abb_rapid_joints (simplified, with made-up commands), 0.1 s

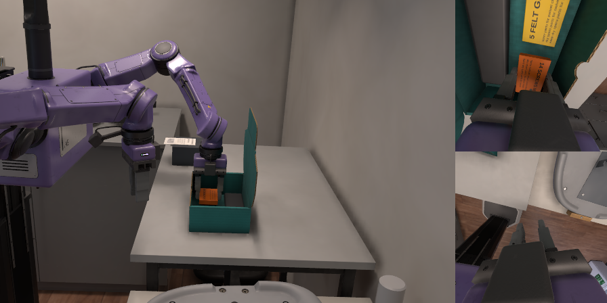R joints 156 66 38 133 -36 -100 55, 369 -251 168, 2 0 -100, 50 -87 2, 30. L joints 116 16 50 93 -43 -71 -6, 505 62 31, 0 0 -100, -100 -8 0, 54. Torso joints 732. Base. Camera 583 -1177 603, -2 94 -33, 100 4 6
T_ROB_R: MoveAbsJ [156.3,66.2,38.0,132.9,-36.4,-100.3,55.2], v10, fine, tool0;
T_ROB_R: g_MoveTo 30.3;
T_ROB_L: MoveAbsJ [116.0,16.5,50.3,92.7,-42.9,-70.8,-5.9], v10, fine, tool0;
T_ROB_L: g_MoveTo 54.3;
Set_torso [731.6];
Set_base [0.0,0.0,0.0];

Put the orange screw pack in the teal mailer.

T_ROB_R: MoveAbsJ [156.3,66.3,37.9,133.0,-36.4,-100.3,55.3], v10, fine, tool0;
T_ROB_L: MoveAbsJ [114.4,16.6,50.2,92.7,-45.1,-69.6,-5.5], v100, fine, tool0;
T_ROB_L: g_MoveTo 51.8;
